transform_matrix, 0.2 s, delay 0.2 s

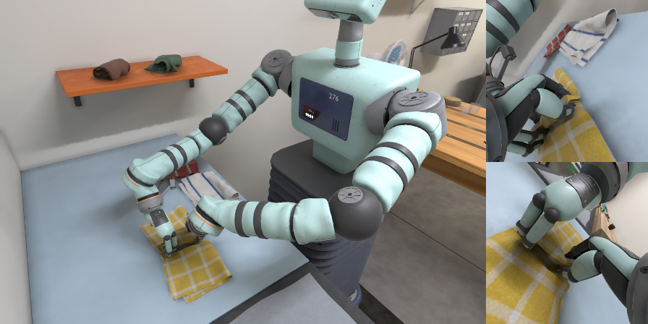R 578 -24 813, 0 4 -100, 0 100 4, 2, tips 14 34 103, 17 48 104, 3 49 104. L 499 -19 812, 0 -6 -100, 0 100 -6, 1, tips 14 -36 102, 18 -49 104, 4 -49 104. Base. Camera 731 502 1414, -49 -69 -53, -82 57 3
right matrix: -1.000 0.001 -0.004 0.578 0.001 0.999 0.037 -0.024 0.004 0.037 -0.999 0.813; gripper: 0.002; thumb: 0.014 0.034 0.103; index: 0.017 0.048 0.104; middle: 0.003 0.049 0.104
left matrix: -1.000 -0.003 -0.004 0.499 -0.003 0.998 -0.056 -0.019 0.004 -0.056 -0.998 0.812; gripper: 0.001; thumb: 0.014 -0.036 0.102; index: 0.018 -0.049 0.104; middle: 0.004 -0.049 0.104
base: 0.000 0.000 0.000

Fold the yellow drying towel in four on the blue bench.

right matrix: -1.000 0.002 -0.005 0.579 0.002 0.999 0.035 -0.025 0.005 0.035 -0.999 0.823; gripper: 0.000; thumb: 0.015 0.048 0.097; index: 0.017 0.038 0.100; middle: 0.003 0.045 0.102
left matrix: -1.000 -0.004 -0.004 0.499 -0.003 0.998 -0.055 -0.019 0.005 -0.055 -0.998 0.824; gripper: 0.000; thumb: 0.015 -0.048 0.097; index: 0.017 -0.040 0.101; middle: 0.004 -0.044 0.102
